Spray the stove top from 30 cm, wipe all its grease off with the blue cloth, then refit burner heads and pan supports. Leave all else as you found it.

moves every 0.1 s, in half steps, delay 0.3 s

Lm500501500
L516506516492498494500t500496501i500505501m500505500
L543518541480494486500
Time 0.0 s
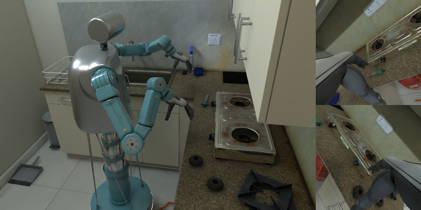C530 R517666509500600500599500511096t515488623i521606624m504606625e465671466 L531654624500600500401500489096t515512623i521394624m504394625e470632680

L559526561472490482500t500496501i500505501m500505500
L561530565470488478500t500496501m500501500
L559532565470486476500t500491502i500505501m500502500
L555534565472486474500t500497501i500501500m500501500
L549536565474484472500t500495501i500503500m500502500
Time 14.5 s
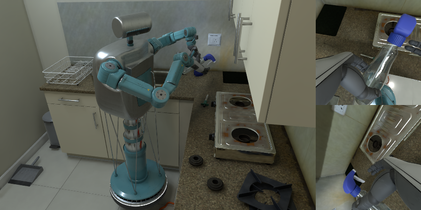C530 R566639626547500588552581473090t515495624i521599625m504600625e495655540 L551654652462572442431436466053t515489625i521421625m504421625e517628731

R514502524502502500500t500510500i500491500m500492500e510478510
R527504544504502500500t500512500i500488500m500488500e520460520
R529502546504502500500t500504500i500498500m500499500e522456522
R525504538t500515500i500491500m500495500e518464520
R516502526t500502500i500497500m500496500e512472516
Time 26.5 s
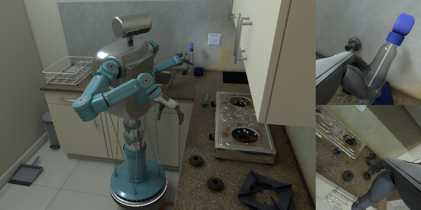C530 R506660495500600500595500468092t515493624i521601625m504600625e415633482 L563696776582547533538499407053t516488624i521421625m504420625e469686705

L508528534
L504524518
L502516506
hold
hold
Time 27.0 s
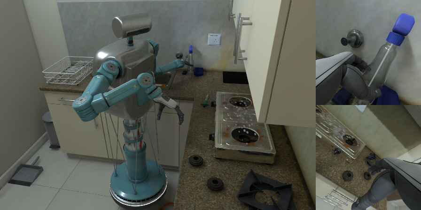C530 R506659495500600500595500468092t515493624i521601625m504600625e415633482 L565705789581544538542499409053t516488624i521421625m504421625e478686706

hold
L498502500t500480497i499514498m500508498
Lt500493500i500505500m500503500
L496502500t500501500i500499500m500499500
L496502498t500501500i500499500m500499500
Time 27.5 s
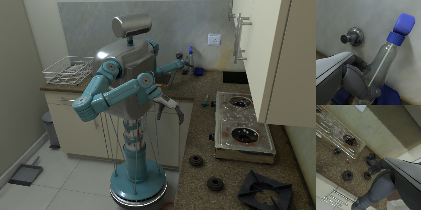C530 R506659495500600500595500468092t515493624i521601625m504600625e416633482 L565706790581544538542499409053t516488624i521421625m505420625e479687705

Lt500501500i500498500m500498500
L494500498t500501500i500498500m500498500
L478500490t499504500i500495500m500495500
L460498481500502500500t499509500i500490500m500490500e452500491
L446496471500504504500t499512500i500486500m500486500e432496489
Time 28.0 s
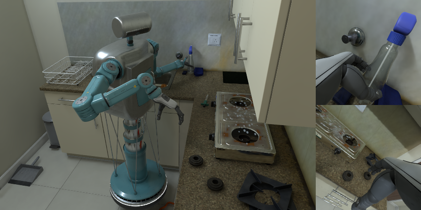C530 R506660495500600500595500468092t515493624i521601625m504600625e416633482 L565706789581544538543499409059t517492625i521418626m505418626e478687705

L441494463500506510500t499512499i500488500m500486499e426490491
L459492461498510518500t500508500i500492500
L483488460498516526500i500496500
L497486460498518532500t500501500
L501486462496518532500
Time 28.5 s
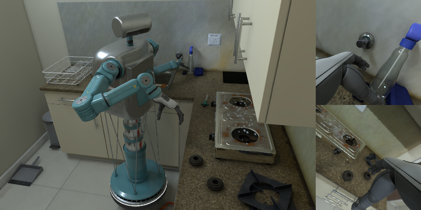C530 R506659495500600500595500468092t515493624i521601625m504600625e415633482 L553706782580549535540501408089t515506624i522402626m505402625e466686702

L503488462496518532500
L505488464498518532500e489458544
L511490464498518532500
L517490464496518532500
L530492466496518532500
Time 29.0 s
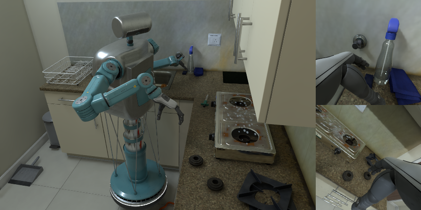C530 R506660495500600500595500468092t515493624i521601625m504600625e415633482 L552703771568570522524508403094t515508624i522399626m505399625e457678710

L544494467496518530500
R500500500 L564496471498518532500e573466547
L578498473498518532500e593462547
L586500477496518532500e605462538
L584502485496518532500e608462526
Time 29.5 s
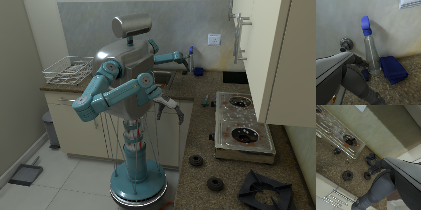C530 R505659495500600500595500468092t515493624i521601625m504600625e416633482 L557702763550586512507509401094t515508624i522399626m505399625e463669721

L580502505498518532500e604454520
L572504529498518530500e598446515
L557504561498516528500
L543504583498514524500
L529506586498512520500
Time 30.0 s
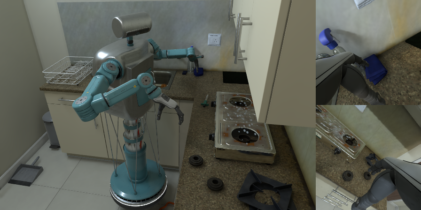C530 R505660495500600500595500468092t515493624i521601625m504600625e415633482 L579703759521598503486506401094t515508624i522399626m505399625e489658731

L521506578498510516500
L517504566500508512500
L509500542
hold
hold
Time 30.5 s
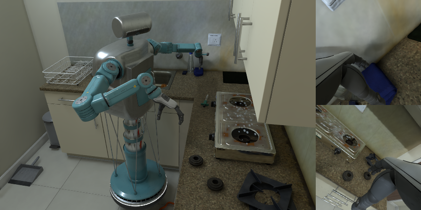C530 R505659495500600500595500468092t515493624i521601625m504600625e415633482 L587704777502600499475500403094t515508624i522399626m505399625e511645730

hold
hold
L502502500
L500506500t500496500i500503499m500504500
L492524504500494500500t500494500i500504499m500506500
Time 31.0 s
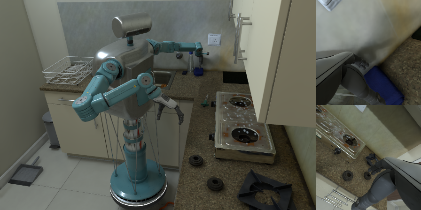C530 R505659495500600500595500468092t515493624i521601625m504600625e415633482 L588704782500600500473500404094t515508624i522399626m505399625e515643729

L486542510500490500500t500494500i500504499m500506500
L488550510500490500500t500495500i500506500m500506500
L492548506502494500500t500494500i500507500m499506500
L496540502502496500500t500494500i500507500m499506500
L500530500t500495500i500507500m500505500
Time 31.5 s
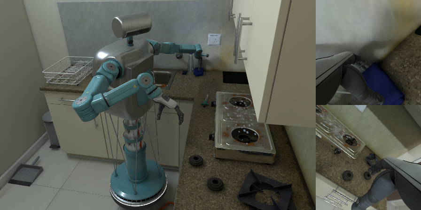C530 R505659495500600500595500468092t515493624i521601625m504600625e415633482 L587710784500600500478500402082t515501624i521404625m505405625e516646728

Lt500495500i500507500m500505500
L500510498t500495500i500507500m500505500
Lt500494500i500507500m500505500
Lt500495500i500506501m500505501
Lt500495500i500506501m500505501
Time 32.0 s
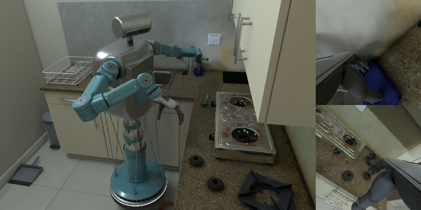C530 R505659495500600500595500468092t515493624i521601625m504600625e415633482 L586717784500600501480501402066t515495624i521414625m504413625e520650724

Lt500495500i500505500
Lt500495500i500505500m500505500
Lt500495500i500505500m500505500
Lt500495500i500505500m500505500
Lt500495500i500505500m500505500
Lt500495500i500506500m500505500
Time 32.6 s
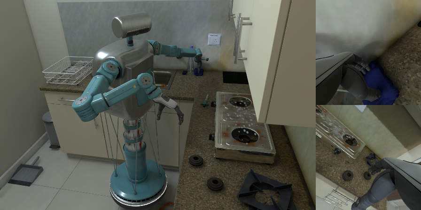C530 R505659495500600500595500468092t515493624i521601625m504600625e415633482 L586717784500600501480501402054t515489624i521420625m504420625e520650724

Lt500495500m500505500
Lt500495500i500506500m500505500
Li500506500m500505500
Lt500495500i500506500m500505500
Lt500495500i500507500m500505500
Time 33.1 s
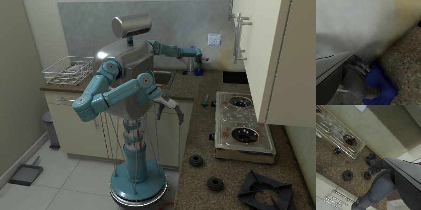C530 R505659495500600500595500468092t515493624i521601625m504600625e415633482 L586717784500600501480501402045t515485624i521425626m504425625e520650724

Lt501494500i500508499m500505500
Lt501499500i500509499m500506500
Li500503499m500506500
Lm500506499
Lm500506499
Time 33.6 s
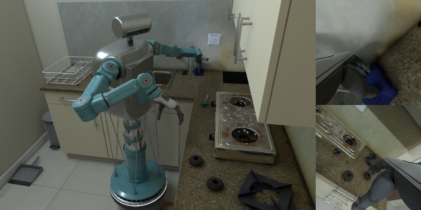C530 R505659495500600500595500468092t515493624i521601625m504600625e415633482 L586717784500600501480501402039t515484625i521430626m504430626e520650724

Lt500489499i500507499m500503499
Lt501477495i499515496m500507497
Lt503466491i499522493m500511496
Lt503466490i499522492m500512496
hold
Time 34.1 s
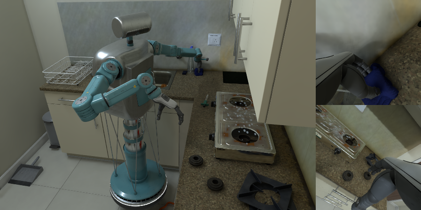C530 R505659495500600500595500468092t515493624i521601625m504600625e415633482 L586717784500600501480501402035t515484625i521433625m504434625e520650724

L498492498t503469490i499520492m501511496
L496468496i499521492m501512496
L496448484t503468489i499522492
L494432472m500513496e458468535
L493432454498506500500t503466488i498522491e452484529
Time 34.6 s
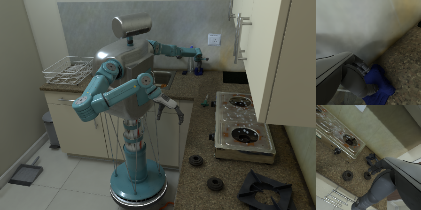C530 R505659495500600500595500468092t515493624i521601625m504600625e415633482 L586717784500600501480501402025t515477624i521438625m504437625e519650724

L495436436498516500500i498522491m500513495
L497450424500524502500t503465488i499523491m500513495
L499466416500532502500
L501480412500538500500t501463488i494522491m501514495
L503484410500540500500t500461487m501513495
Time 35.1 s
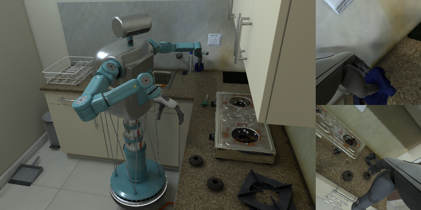C530 R505659495500600500595500468092t515493624i521601625m504600625e415633482 L585701775500600500475500403024t516478624i521440625m504440625e508645732

L503486410500540500500t499460486i490519492m501513495e476506504
L505486410498540500500t498459486
L503486410498540502500t498459486i491521491m500512494
L503484412498540502500i493523490m500512494
L503484412498540500500t497460485i495525489m500513494
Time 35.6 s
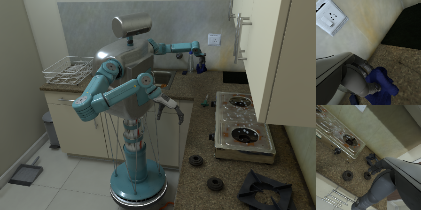C530 R505659495500600500595500468092t515493624i521601625m504600625e415633482 L585694752500600501447501416021t522480625i529444625m505444625e498649733

L503484412498540500500i497527488
L503484412498538500500e504488504
L505484412500538500500t496460485
L505484410500540502500
L503482410498540502500i498527488
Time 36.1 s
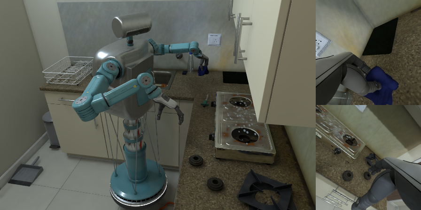C530 R505659495500600500595500468092t515493624i521601625m504600625e415633482 L586690726500600501418501442019t524478625i521442627m503446625e496650733

L503484412498538500500m502511495
L503484412498538500500
L503484412498540500500t493460485i497527488m502511495
L503484412500540500500i497527488e534470498
L501488430500532502500m501511494e530472498
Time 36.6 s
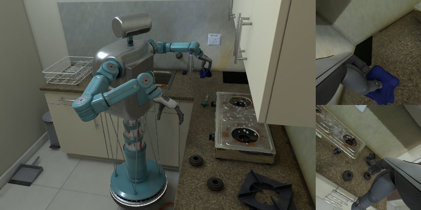C530 R505659495500600500595500468092t515493624i521601625m504600625e415633482 L587686703500600501404501473017t528477625i522442627m503448625e500646734

L502494466t491460485i497528487e518484498
L502498492498504500500e502498500
Li497529487e498502500
Lt490460485m503511495
B500499500
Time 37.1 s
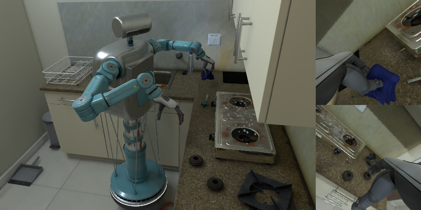C530 R506659495500600500595500468092t515493624i521601625m504600625e415633482 L588683686500600501400500498015t530475625i521442627m503449625e508640733

B504494498
Lt490458484 B510485495
Lm498510494 B517475492
B523466489
B529458486
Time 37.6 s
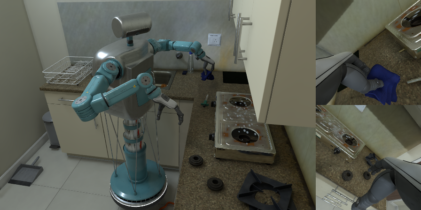C530 R505659493500600499594500467092t515493624i521601625m504600625e415633481 L588683685500600500400500498014t531477625i522444627m507451625e508640732

Li496529487 B533452484
Lm503510495 B535449483
Lt490457484 B535447483
B535448483
Li496529486m503510494 B533451483
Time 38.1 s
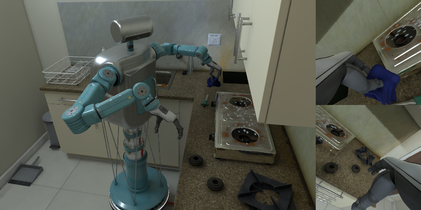C530 R502659464500600500593500463092t515493624i521601625m504600625e412633459 L595683651500600501400500503014t531476625i522444627m502451625e516640706

Lt490456483m503511494 B530456485
B525462487
B520471490
B513481494
B506491497
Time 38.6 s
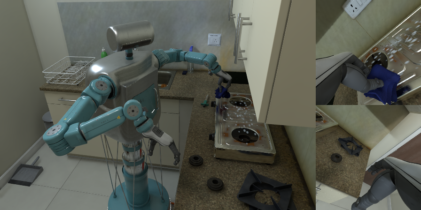C530 R497660431500600500590500457092t515493624i521601625m504600625e406633429 L600683612500600501400500509013t532476625i522445627m504452625e525640668

hold
hold
hold
hold
hold
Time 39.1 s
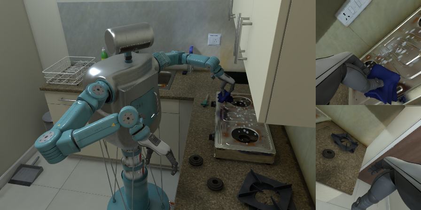C530 R494659419500600500589500455092t515493624i521601625m504600625e403633419 L601683598500600501401500511013t532476625i522445627m505452625e527640655

hold
hold
Le498512498
Le496530494
Le496540490
Le498544486
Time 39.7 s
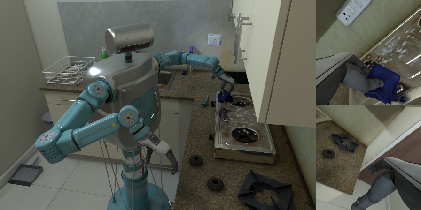C530 R494659419500600500589500455092t515493624i521601625m504600625e403633419 L601683599500600501401500511013t532476625i522445627m505452625e527640655

Le498546484
L500500500e498550480
Le498552476
Le498554470
L502510500e496550472
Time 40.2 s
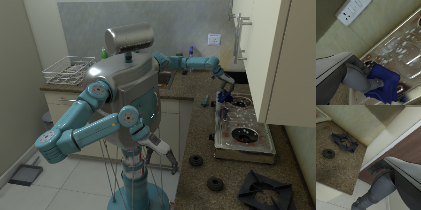C530 R494659419500600500589500455092t515493624i521601625m504600625e403633419 L601683599500600501401500511013t532476625i522445627m505452625e526650652

L508534502e492536480
L512556506
L516562514
L518554534498498500500
L525530570498494500500
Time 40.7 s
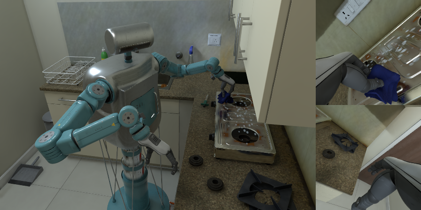C530 R494659419500600500589500455092t515493624i521601625m504600625e403633419 L601684599500600501401500511013t532476625i522445627m505452625e525663646

L525514598500492502500
L520512612502490502500
L516510608502490502500
L517510588500492502500
L535512556
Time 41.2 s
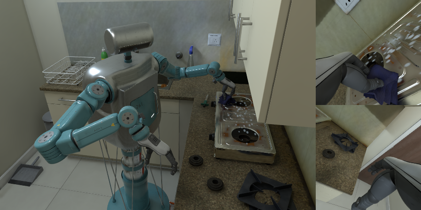C530 R494660419500600500589500455092t515493624i521601625m504600625e403633419 L607695611501600500400501508013t532476625i522445627m505452625e521665646

L570512515
L596512485
L604512474502498500500
L598510477
L594508479
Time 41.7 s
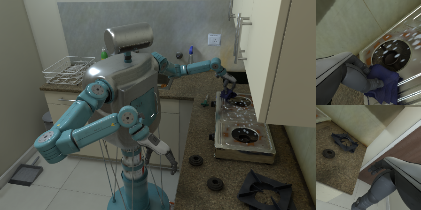C530 R493659419500600500589500455092t515493624i521601625m504600625e403633419 L616695629500600499400500503013t531477625i522445627m505453625e524662647

L592508479
L586510477
L576510475
L572510477
L552510469502502500500
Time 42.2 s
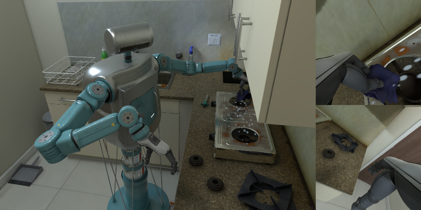C530 R493659419500600500589500455092t515493624i521601625m504600625e403633419 L641695623500600500400500502013t531477626i522445627m505453625e546654634

L509510450502504500500
L473510434502506500500
L457510419500508500500
L457510403500508500500
L462512393498510500500
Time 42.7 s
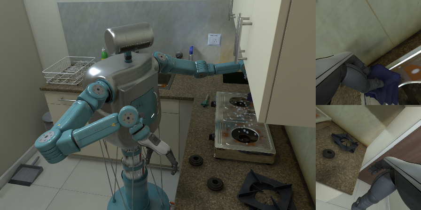C530 R494660419500600500589500455092t515493624i521601625m504600625e403633419 L655695615500600500400500504013t531477626i522445627m505452625e559649617

L468510388498510502500
L470510388500510502500
L472510386500510502500
L472510384500512502500
L470510384500512502500
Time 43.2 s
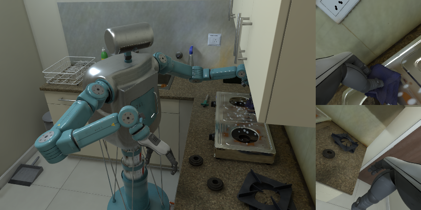C530 R494659419500600500589500455092t515493624i521601625m504600625e403633419 L646695593501600500401501511013t532476625i522445627m505453625e554658618

L470510386500510502500
L472510388498510502500
L472510388498512502500
L472510386500512502500
L470510386500510502500
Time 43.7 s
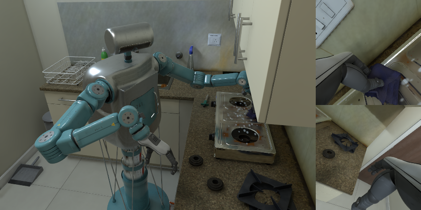C530 R494659419500600500589500455092t515493624i521601625m504600625e403633419 L639695561501600501402501520012t533476625i522445627m505453625e556662605

L470510388500510500500
L472510388500512500500
L472510388500512502500
L476510386500510502500
L482508386500510500500
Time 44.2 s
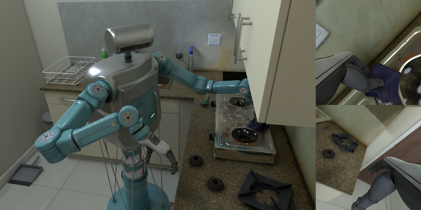C530 R494659419500600500589500455092t515493624i521601625m504600625e403633419 L633695533501600500404500529011t534475625i522445627m505453625e557663588

L490508388500510500500
L494510394500510502500e495440410
L475510430
L446508479500504500500
L422510509
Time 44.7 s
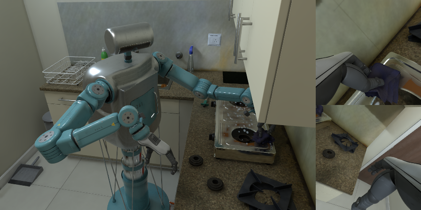C530 R494659419500600500589500455092t515493624i521601625m504600625e403633419 L628695507501600500407500537011t534475625i522445627m505454624e556657566

L404510523
L392510526
L386510528
L386510528
L386510528
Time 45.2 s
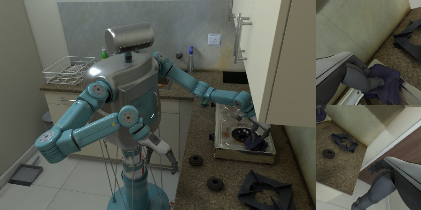C530 R494659419500600500589500455092t515493624i521601625m504600625e403633419 L614695496501600500409501541010t535475625i522445627m505454624e554663567

L392510528e475536536
L417510539502498504500
L453510553502496504500
L509510566502494502500
L551510577502492502500
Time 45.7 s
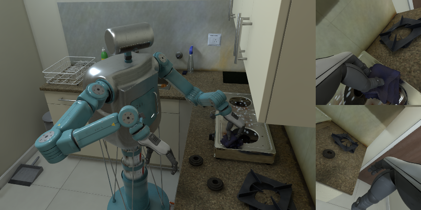C530 R494659419500600500589500455092t515493624i521601625m504600625e403633419 L585695502501600499409502541010t535475625i522445627m505454624e547676579

L553510595502492502500
L536510609502490502500
L524510618502490502500
L520508610502490502500
L511508572e493488564
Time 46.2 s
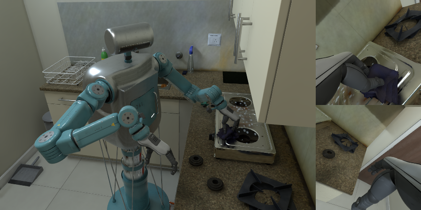C530 R494659419500600500589500455092t515493624i521601625m504600625e403633419 L587695519501600499407501536010t535475625i522445627m505454625e546677593

L504510530e498492528
hold
hold
hold
L511510548502494500500
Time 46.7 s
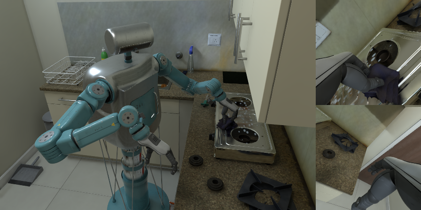C530 R494659419500600500589500455092t515493624i521601625m504600625e403633419 L591695540500600499405501531011t534475625i522445627m505454625e544675611

L521510594502490502500
L526510618502488502500
L526510618502488502500
L526510614502490500500i496529486
L526510614502490500500
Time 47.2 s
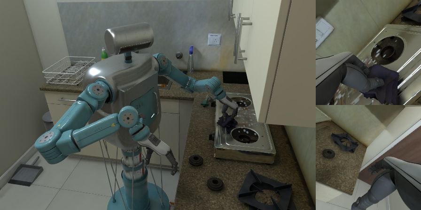C530 R494660419500600500589500455092t515493624i521601625m504600625e403633419 L593695548500600499404501528011t534475625i522445627m505453625e542673619

L526510616502488502500
L526510616502488502500
L528510614504488502500
L536510603504490502500
L559510549
